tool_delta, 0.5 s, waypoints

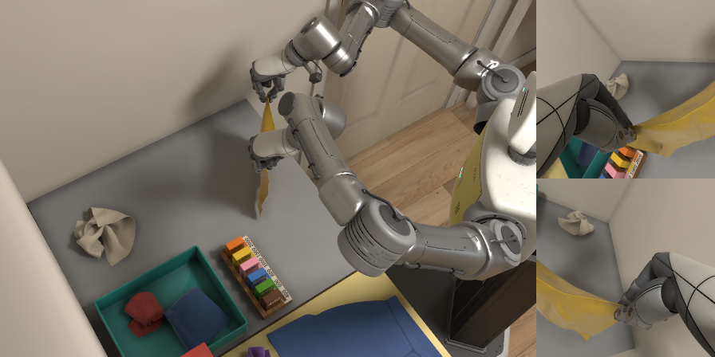R 67 1250 1007, 0 100 0, -100 0 1, 0, tips 17 42 135, 18 56 136, 7 48 68, -11 46 60. L 66 1250 805, 0 100 0, 100 0 -1, 0, tips 17 -43 134, 18 -59 135, 7 -49 68, -11 -47 60. Base. Camera 1504, 5 85 52, 100 -6 0

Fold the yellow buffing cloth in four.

R500511515505500500501t502521492i503481492m500500500r500500500 L500491514495500500500t502484494i502514495m500501500r500500500 B500500500
